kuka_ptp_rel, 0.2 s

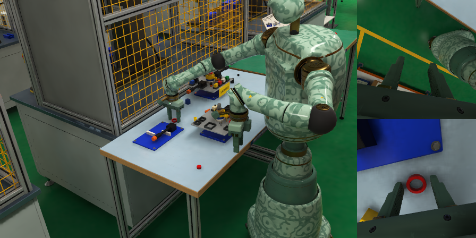R joints 65 31 -70 57 95 -95 6, 569 -287 15, 0 0 -100, 72 -69 0, 48. L joints 89 74 -84 125 126 -112 59, 369 330 210, 0 0 -100, -48 -88 0, 43. Torso joints 389. Base. Camera 661 1474 990, -6 -87 -49, -99 10 -7

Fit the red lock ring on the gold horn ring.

R: PTP_REL {A1 0.07, A2 -0.07, A3 0.02, A4 -0.20, A5 0.06, A6 -0.08, A7 -0.07}
R: GRIP(0.1)
